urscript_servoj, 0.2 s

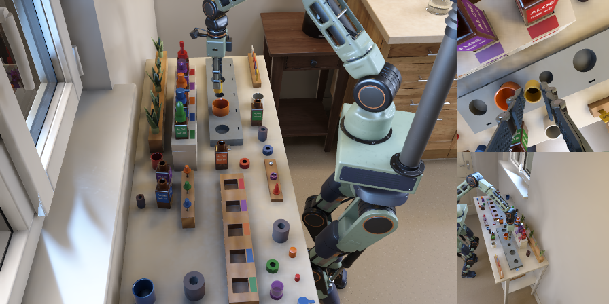R joints 17 40 -10 88 8 53 -36, 535 -221 119, 0 0 -100, 12 -99 0, 31. Torso joints 404. Base. Camera 200 1086 1067, 16 -70 -69, -97 -22 0
servoj([0.2902, 0.6917, -0.1775, 1.5432, 0.1428, 0.9240, -0.6356])
rq_move(198)
set_torso([0.404])
set_base([0.000, 0.000, 0.0000])

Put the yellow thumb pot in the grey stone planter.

servoj([0.3372, 0.7560, -0.1724, 1.5014, 0.1476, 0.8926, -0.6770])
rq_move(205)
set_base([0.000, 0.000, -0.0001])
